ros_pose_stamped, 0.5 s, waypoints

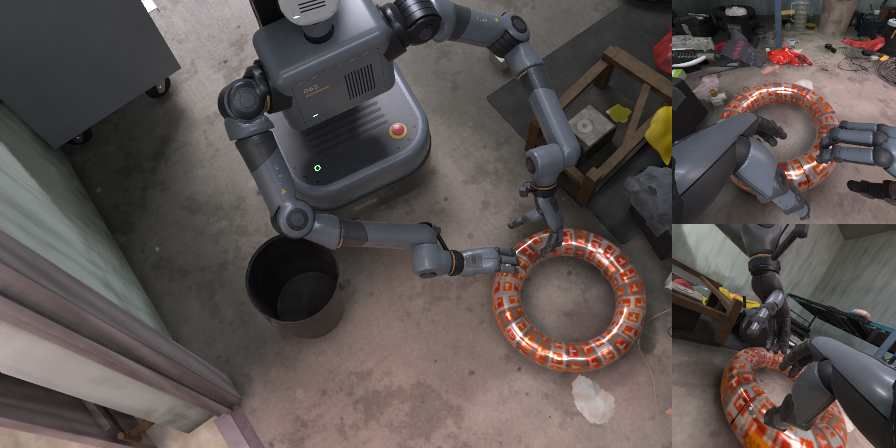R 556 203 141, 8 48 -87, 42 78 46, 58, tips 17 9 124, 27 84 125, 6 84 125, -16 84 121. L 542 296 170, 3 -57 -82, -85 -44 28, 90, tips 17 6 124, 28 -100 125, 6 -100 125, -17 -100 121. Camera 1061 -191 1995, -39 3 -92, 40 91 -14
right_pose: {position: {x: 0.5559, y: 0.2031, z: 0.1407}, orientation: {x: -0.216, y: -0.944, z: -0.250, w: 0.016}}
right_gripper: {position: 0.0583}
right_thumb: {thumb_x: 0.0169, thumb_y: 0.0091, thumb_z: 0.1240}
right_index: {index_x: 0.0269, index_y: 0.0837, index_z: 0.1250}
right_middle: {middle_x: 0.0056, middle_y: 0.0840, middle_z: 0.1247}
right_ring: {ring_x: -0.0159, ring_y: 0.0843, ring_z: 0.1212}
left_pose: {position: {x: 0.5418, y: 0.2962, z: 0.1695}, orientation: {x: 0.834, y: -0.462, z: 0.162, w: 0.255}}
left_gripper: {position: 0.0900}
left_thumb: {thumb_x: 0.0168, thumb_y: 0.0065, thumb_z: 0.1238}
left_index: {index_x: 0.0284, index_y: -0.0998, index_z: 0.1249}
left_middle: {middle_x: 0.0056, middle_y: -0.1002, middle_z: 0.1246}
left_ring: {ring_x: -0.0173, ring_y: -0.0999, ring_z: 0.1210}

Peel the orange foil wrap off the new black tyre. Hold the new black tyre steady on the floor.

right_pose: {position: {x: 0.5770, y: 0.2065, z: 0.1479}, orientation: {x: -0.238, y: -0.926, z: -0.290, w: -0.026}}
right_gripper: {position: 0.0586}
right_thumb: {thumb_x: 0.0170, thumb_y: 0.0088, thumb_z: 0.1240}
right_index: {index_x: 0.0269, index_y: 0.0844, index_z: 0.1249}
right_middle: {middle_x: 0.0056, middle_y: 0.0841, middle_z: 0.1247}
right_ring: {ring_x: -0.0164, ring_y: 0.0841, ring_z: 0.1212}
left_pose: {position: {x: 0.5420, y: 0.2962, z: 0.1695}, orientation: {x: 0.834, y: -0.463, z: 0.162, w: 0.255}}
left_gripper: {position: 0.0893}
left_thumb: {thumb_x: 0.0170, thumb_y: 0.0058, thumb_z: 0.1233}
left_index: {index_x: 0.0285, index_y: -0.0990, index_z: 0.1249}
left_middle: {middle_x: 0.0056, middle_y: -0.1000, middle_z: 0.1246}
left_ring: {ring_x: -0.0178, ring_y: -0.1001, ring_z: 0.1211}
